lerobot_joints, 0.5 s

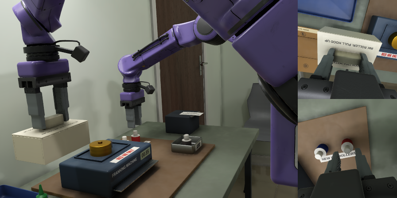R joints 111 11 6 46 11 -78 19, 663 -322 885, 0 0 -100, 0 -100 0, 34. L joints 141 12 29 83 -6 -80 53, 558 151 1024, 0 0 -100, 3 -100 0, 55. Torso joints 712. Base. Camera 77 563 1154, 50 -85 -17, -87 -49 -7
{"right_j1.pos": 111.3, "right_j2.pos": 10.6, "right_j3.pos": 5.9, "right_j4.pos": 45.7, "right_j5.pos": 11.4, "right_j6.pos": -77.7, "right_j7.pos": 18.6, "right_grip.pos": 36, "left_j1.pos": 141.1, "left_j2.pos": 11.8, "left_j3.pos": 28.8, "left_j4.pos": 82.9, "left_j5.pos": -5.5, "left_j6.pos": -80.2, "left_j7.pos": 52.9, "left_grip.pos": 58, "t1.pos": 712.1, "forward.pos": 0.0, "left.pos": 0.0, "turn_left.pos": 0.0}

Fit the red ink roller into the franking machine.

{"right_j1.pos": 107.3, "right_j2.pos": 10.5, "right_j3.pos": 6.0, "right_j4.pos": 43.6, "right_j5.pos": 11.1, "right_j6.pos": -75.4, "right_j7.pos": 17.4, "right_grip.pos": 33, "left_j1.pos": 141.1, "left_j2.pos": 11.9, "left_j3.pos": 28.8, "left_j4.pos": 82.9, "left_j5.pos": -5.5, "left_j6.pos": -80.3, "left_j7.pos": 52.9, "left_grip.pos": 48, "t1.pos": 712.1, "forward.pos": 0.0, "left.pos": 0.0, "turn_left.pos": 0.0}
